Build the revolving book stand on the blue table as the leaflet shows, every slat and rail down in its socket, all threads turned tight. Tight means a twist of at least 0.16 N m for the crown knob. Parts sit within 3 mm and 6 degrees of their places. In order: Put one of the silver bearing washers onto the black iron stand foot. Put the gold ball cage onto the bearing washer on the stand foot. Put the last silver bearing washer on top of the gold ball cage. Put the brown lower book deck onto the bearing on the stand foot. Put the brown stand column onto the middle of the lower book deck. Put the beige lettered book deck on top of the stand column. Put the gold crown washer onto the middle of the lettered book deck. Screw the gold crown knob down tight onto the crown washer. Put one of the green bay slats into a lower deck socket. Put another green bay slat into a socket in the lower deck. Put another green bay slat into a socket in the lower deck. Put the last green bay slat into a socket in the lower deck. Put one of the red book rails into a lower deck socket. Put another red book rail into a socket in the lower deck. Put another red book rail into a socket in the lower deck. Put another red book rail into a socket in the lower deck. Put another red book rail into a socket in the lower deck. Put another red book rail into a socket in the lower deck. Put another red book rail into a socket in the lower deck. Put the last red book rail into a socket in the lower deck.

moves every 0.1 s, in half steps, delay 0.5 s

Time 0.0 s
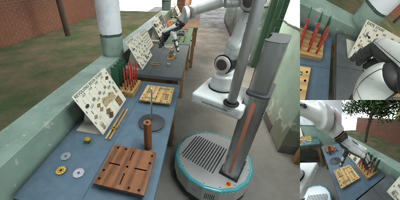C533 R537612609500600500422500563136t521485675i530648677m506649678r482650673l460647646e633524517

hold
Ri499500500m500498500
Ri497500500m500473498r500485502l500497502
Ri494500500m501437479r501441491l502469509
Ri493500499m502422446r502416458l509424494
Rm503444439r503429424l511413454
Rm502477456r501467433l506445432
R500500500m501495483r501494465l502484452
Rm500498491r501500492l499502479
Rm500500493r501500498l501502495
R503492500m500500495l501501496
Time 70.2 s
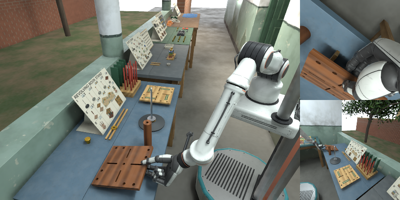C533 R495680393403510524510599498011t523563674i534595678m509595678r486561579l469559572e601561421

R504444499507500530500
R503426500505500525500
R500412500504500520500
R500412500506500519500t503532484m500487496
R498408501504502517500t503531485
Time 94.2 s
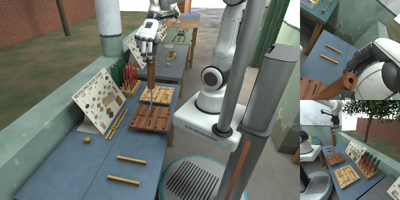C533 R503590492500600500459500409034t521540676i534595678m509594677r486560580l469559573e585509453

hold
hold
R500516500
R500536500
R502554499
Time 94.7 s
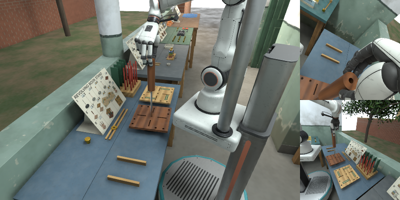C533 R503593492500600500459500409034t521540676i534595678m509594677r486560580l469559573e585509454

R500564500
R501578502
R501588502
R502592499
R502596499
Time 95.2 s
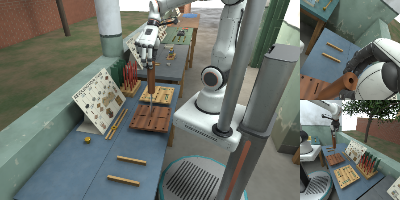C533 R503599492500600500459500409034t521539676i534594678m509594677r485561579l469559572e584509455

R501596502
R501592502
R502570499
R502542499
R502524499
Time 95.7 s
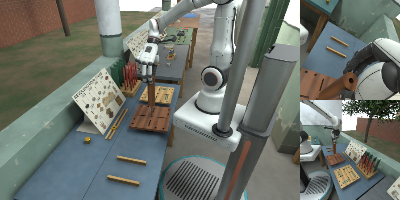C533 R503623492501600499458500409034t521539676i534594678m509594677r485561579l469559572e578509461

R502514499t502518496
R500506500
hold
hold
R502500499t501514497i499492498m500495498
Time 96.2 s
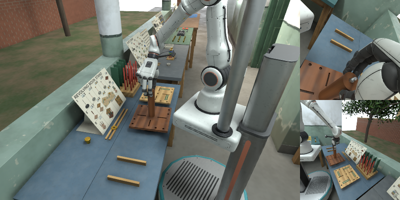C533 R503642492501600500458500409034t521539676i534594678m509593677r485561579l469559572e568511470

Rt500505499i500497499m500498499
Rt500499500i500501500m500501500l500500501
Rt500499500i500502500m500501500l500500501
Rt500498500i500502500m500502500l501500500
Rt500498500i500502500m500503500l501500500
Rt500495500i500505500m500506500r500499502l501499501
Rt500492500i500508500m500509500r500500505l500499502
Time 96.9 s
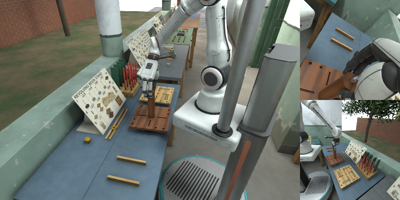C533 R503644492500600500458500409035t521538677i534595678m509594677r485561579l469559572e568511471

Rr500499506l501496505
Rr501495507l501497508
Rr500497508
Rl501500505
Rr500501504
R501498502r500500503l501500502
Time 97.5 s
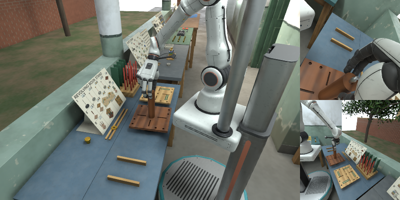C533 R503644492500600500458500409051t521531677i534602678m509602677r485561583l468558574e568511471

R501492502l501500502
R502462499
R502430499l500500501
R503424500
R501438502
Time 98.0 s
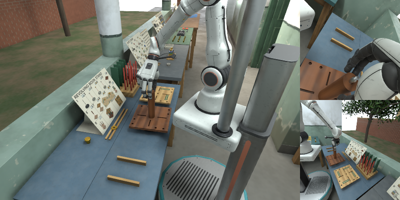C533 R503644492500600500458500409056t521528677i534605678m509605677r486558592l470556583e568511471

R500464500
hold
hold
hold
R504496507492518496500t501503500i500497500m500498500
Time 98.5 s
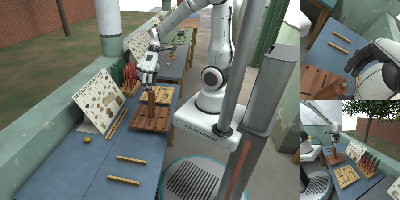C533 R503630492499600500458500409056t521528677i534605678m509605677r486557594l470555585e574510465

R506494516482540494500t501505500i500495500m500496500
R508492522478554492500i500495500
R508492522477560491500t500499500i499500500m500501500
R508492522478564490500t500504500i499498500m500499500r500500499l501500499
R508494522478564487500t500501500i500499500r500499500l501500500
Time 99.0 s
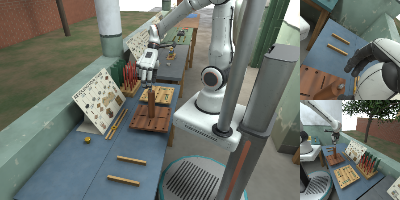C533 R503627492500600499457500410056t521528677i534605678m509605677r486557594l469555585e575509463

R508492522478564487500t500504500i500497500r500500499l500500499
R510492521478564487500t500510498i500494499m500495499r500501497l500501497
R511494522480564486500t500501500i500499500m501500500r500500501l500500501
R512496524479562484500t500498500i500502500m500499500l501500501
R513498525479562484500m500501501
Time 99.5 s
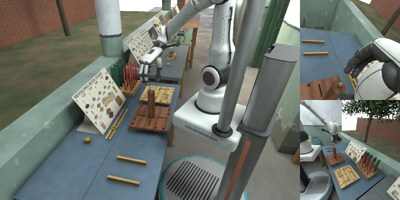C533 R504625496503597476416489447047t522533677i533600678m509602677r486557593l470555584e577509464

R516498528477562482500
R517502530477562482500
R518506534479562481500
R521508537478560480500
R525512542476560481500
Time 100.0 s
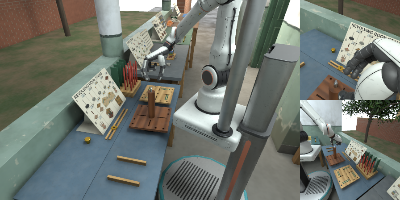C533 R507623502495589455400498506042t522536676i533598678m509599677r486557594l470556584e581509460

R529516546476562481500
R531520552476560481500
R535526560476560481500
R537534566476562481500
R540540566475560482500
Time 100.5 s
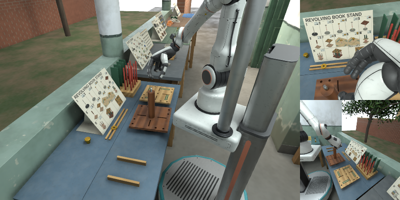C533 R511624510478578442422522559044t521534676i533599678m509599678r486557594l470556584e583509454

R543544563475560482500
R543550560475560482500
R543556558475562482500
R545562553476562481500
R547566549476562481500
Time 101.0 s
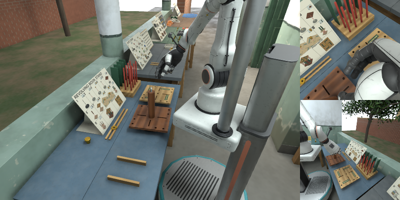C533 R519631526454568442471550581044t521534676i533599678m509599678r486557594l470556584e582509458

R544570546476562484500
R543574542476564484500
R544576539477564482500
R544578536479562481500
R542582535479562481500
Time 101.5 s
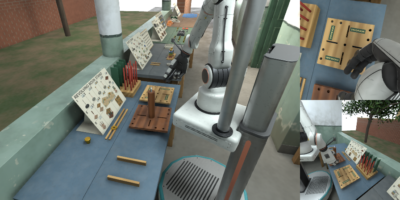C533 R530646543433562458525571566044t521534676i533599678m509599678r486557594l470556584e580510472

R540584535480564483500
R534586534480564483500
R527586532481558484500
R511570522490538488500
R496546511496516493500
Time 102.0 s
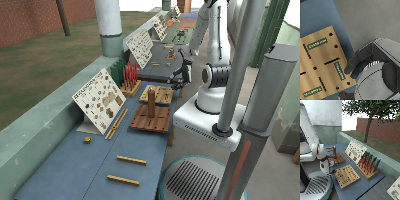C533 R541666556425564486561576520044t521534676i533599678m509599678r486557594l470556584e578516491

R494522502
hold
hold
hold
hold
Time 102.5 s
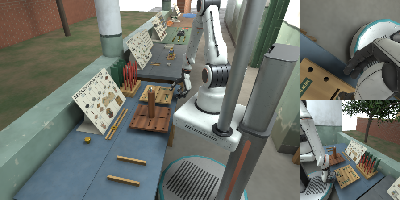C533 R548688565431572510569569477044t522534676i533599678m509599678r486557594l470556584e575528511

hold
R499498498
R497498497
hold
hold
hold
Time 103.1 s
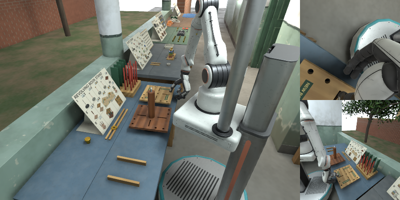C533 R548690566432573511569568476044t522534676i533599678m509599678r486557594l470556584e574530513

R500500500
R496502501
R493504501
R493504501
R494502502
R494502502
R493502501
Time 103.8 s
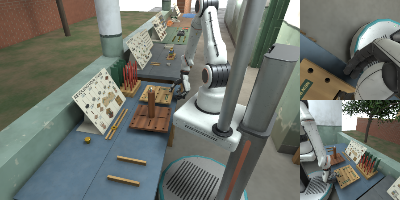C533 R547690565432573511569568476044t522534676i533599678m509599678r486557594l470556584e574529513

R493504501
R496504501
R498506501
R500506500
R499506498
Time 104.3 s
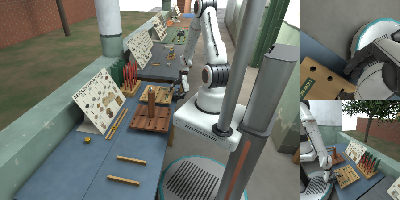C533 R545691566432573511569568476044t522534676i533599678m509599678r486557594l470556584e573531514

R502498499
hold
R499498498
hold
hold
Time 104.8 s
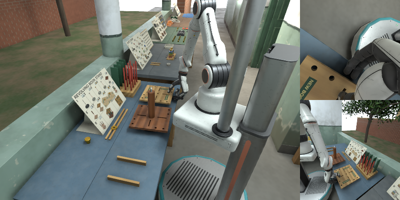C533 R544693567432573510569568476044t522534676i533599678m509599678r486557594l470556584e572532515

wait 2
R494500500
R488500502m500501500
R484498503
R484500503
R484500503
R484500503
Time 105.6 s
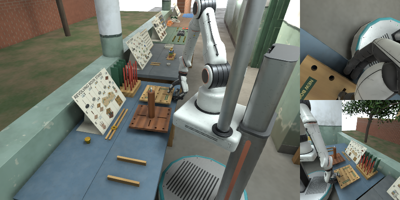C533 R544693567432573511569568476044t522534676i533599678m509599678r486557594l470556584e572532515

R484500503
R486498502m501501501
hold
R497500500
hold
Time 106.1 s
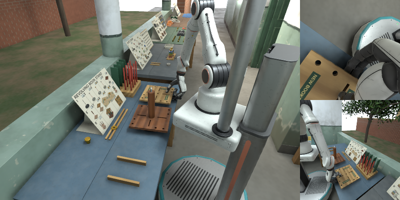C533 R540693568432573510570568476044t522534676i533599678m509599678r486557594l470556584e570532515

Rm500501500
Rt500502500i500498500m500497500
R500496497504500507500t500504500i500495500m499494500
R502492496506500513500i501500500
R505488496508500519500t500503501i500501500m500499500
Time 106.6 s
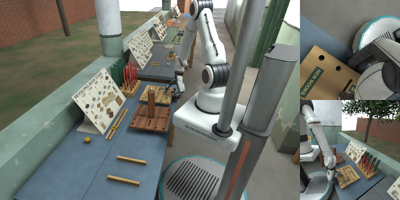C533 R538693568432573510570568476044t522534676i533599678m510599678r486557594l470556584e568533516

R505486496510502521500t500503500
R505486496510502521500t500504500m500500499
R505484496510500521500t500505500
R505486496511500522500
R505486496511502522500t499504500
R503488497508502522500t499504500
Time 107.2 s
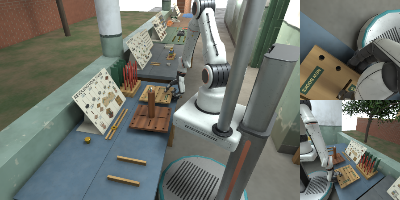C533 R537691568425565514562576479039t522538677i534599678m509596679r486557594l470556584e571532515

R503486497508500522500t500504500
R503488497508500522500t500504500
R503488497509500523500t500504500
R503488497508500522500t500504500
R503486497507500520500t500504500
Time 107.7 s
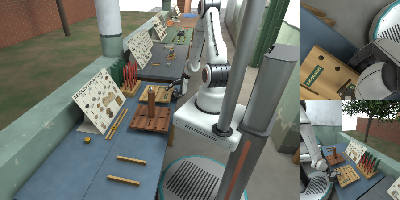C533 R537687568414547520546588486033t521544677i534599678m509598678r486557594l470556584e578531515

R503488497504500517500t500504500
R503494497503500513500t500504500
R502496499502500509500t500504500
Rt500504500
Rt500504500
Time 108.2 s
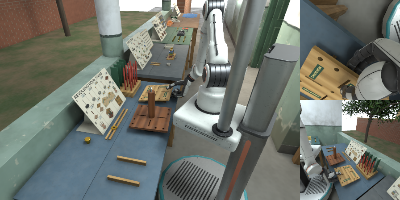C533 R538683568407528523527596493027t521550677i534599678m509598678r486557594l470556584e585535519

Rt500503500
Rt500502499i500498500m500497499r500500499
Rt501511495i499493498m500492497r500501496l500500497
Rt502522490i499487497m499486495r500500496l500500496
Rt503527487i498485496m499484494r500500496l501500496
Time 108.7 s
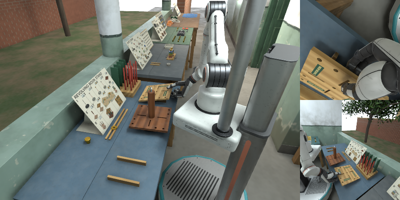C533 R538681568405519524518598495021t522556677i534599678m509598678r486557594l470556584e589537521

Rt503522490r500500496l501501496
Rr500500496
Rr500501496l501501497
Rm500486495r500501496l500501497
R500496497501500507500r500501496l500501497
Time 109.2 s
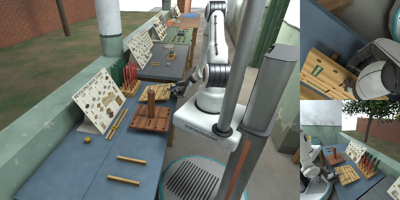C533 R538681568405519524518598495007t522565673i533594677m509594677r486557591l470556581e589537521

R503494497504500517500
R506490498507500530500r499501497l500501497
R506484498511500541500
R505476496511500543500t502523489r499502498l500501498
R506468498510500546500
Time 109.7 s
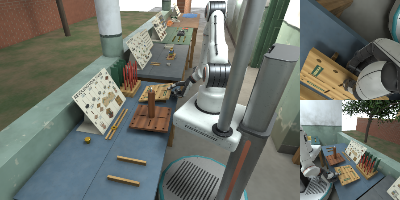C533 R538681568405519524518598495007t522566673i533594677m509593677r486558585l470557576e589537521

R506450498508500538500t502526488i499490498m499488496r500502498
R506430498507500523500
R498410494505494512500
R490398488501480507500
R483400483499468508500
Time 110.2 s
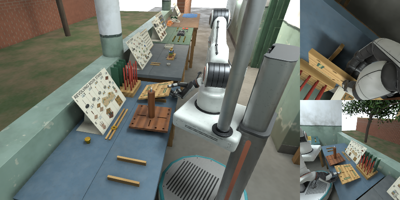C533 R538675567404487524487599503009t523563675i533593676m509593676r486559581l469559573e598548528

R478412477499458508500
R475428474499454508500
R475438474499454511500
R474444472499452511500
R473446471498452510500
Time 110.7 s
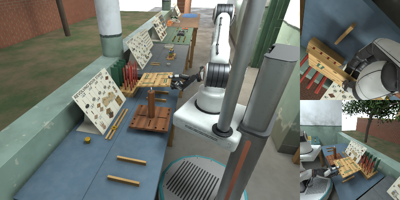C533 R538653565405474515474597503009t523563675i533593677m509593676r486560580l469559572e600541522

R469448466498454510500
R466448463498454510500t502527487r500501499
R462452459498454510500
R457454450499452508500
R454462439499452508500
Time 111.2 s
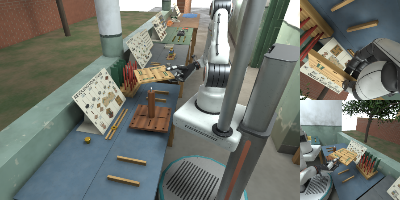C533 R531635556407470477472595489009t523563675i533593677m509593676r486560580l469559572e594534517

R449470428496454508500
R451482426495454507500
R455492431498454507500
R461500444498454507500
R467506455497454505500
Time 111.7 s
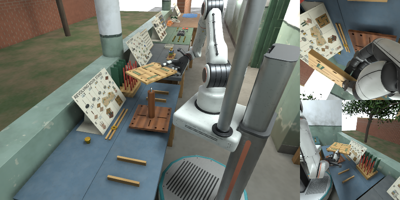C533 R522622543426467441477594476009t522563675i533593677m509593676r486561579l469559572e583533517

R472516464497458505500
R476524468500462506500
R483524477498472504500
R492518488
R500510494
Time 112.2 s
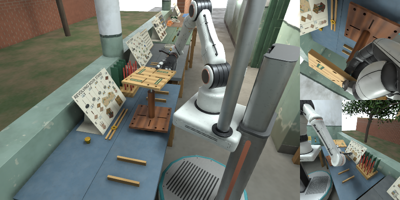C533 R512619524459465416487594467009t522563675i533593677m509593676r486561579l469559572e568535517

R503502497497502503500
hold
hold
R499504498
R497512500497502503500t501527487m500489497
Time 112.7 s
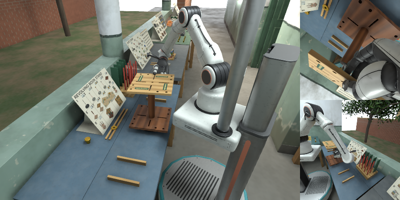C533 R509625518482464408493593465009t522563675i533593677m508593676r486561579l469559572e556543521

R496518501
R497520503500500503500
R498520501
R500518497
R502518496497502500500
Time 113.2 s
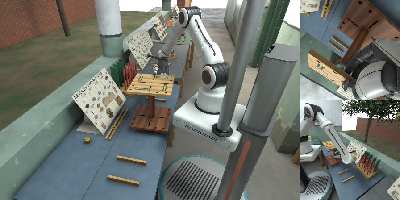C533 R509626518481464409492593465009t522563675i533593677m508593676r486561579l469559572e556543521

R502518496
R502516499
R500510497
hold
hold
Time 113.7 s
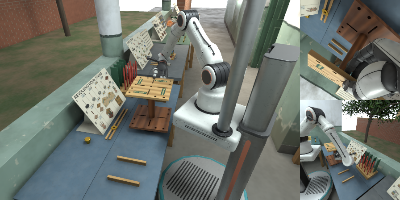C533 R508632519482464408491593465009t522563675i533593677m509593677r486561579l469559572e555547524

hold
R502500499
R502506499
R500508497
R500508497496498501500
